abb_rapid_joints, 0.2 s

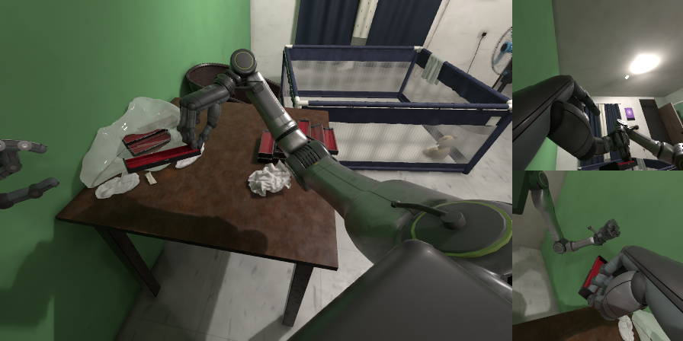R joints 51 30 78 103 -107 -46, 643 -205 1013, -20 43 -88, -4 89 45, 0, tips 20 46 147, 28 63 149, 9 61 148, -12 51 67, -26 50 61. L joints 30 20 107 115 -52 -31, 591 86 1111, -1 -98 -19, -33 19 -93, 27, tips 18 -24 148, 18 -86 149, 7 -52 88, -12 -48 79, -25 -46 71. Torso joints 647. Camera 126 -47 1382, 61 -42 -67, -56 -83 0
T_ROB_R: MoveAbsJ [50.9,30.4,77.6,102.6,-106.7,-45.6], vmax, fine, tool0;
T_ROB_R: g_MoveTo 0.0;
T_ROB_R: Set_thumb [19.7,46.1,147.1];
T_ROB_R: Set_index [28.4,62.9,148.7];
T_ROB_R: Set_middle [9.3,61.0,147.8];
T_ROB_R: Set_ring [-12.3,51.0,66.8];
T_ROB_R: Set_little [-26.0,49.8,60.7];
T_ROB_L: MoveAbsJ [30.2,19.9,107.2,115.3,-52.1,-30.9], vmax, fine, tool0;
T_ROB_L: g_MoveTo 27.0;
T_ROB_L: Set_thumb [18.0,-24.4,148.0];
T_ROB_L: Set_index [18.1,-86.3,149.4];
T_ROB_L: Set_middle [7.3,-52.0,88.3];
T_ROB_L: Set_ring [-11.9,-47.7,78.9];
T_ROB_L: Set_little [-25.0,-46.4,70.9];
Set_torso [646.9];

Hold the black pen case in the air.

T_ROB_R: MoveAbsJ [53.6,28.9,83.4,106.8,-106.3,-33.6], vmax, fine, tool0;
T_ROB_R: Set_thumb [17.8,73.1,135.1];
T_ROB_R: Set_index [25.5,51.3,144.0];
T_ROB_R: Set_middle [6.3,48.5,140.8];
T_ROB_R: Set_ring [-12.5,51.4,66.5];
T_ROB_R: Set_little [-25.4,49.4,61.1];
T_ROB_L: g_MoveTo 26.9;
T_ROB_L: Set_thumb [18.1,-24.5,148.0];
T_ROB_L: Set_index [18.2,-86.4,149.3];
T_ROB_L: Set_middle [7.1,-52.0,88.4];
T_ROB_L: Set_ring [-12.1,-48.5,78.6];
T_ROB_L: Set_little [-24.5,-46.5,70.9];
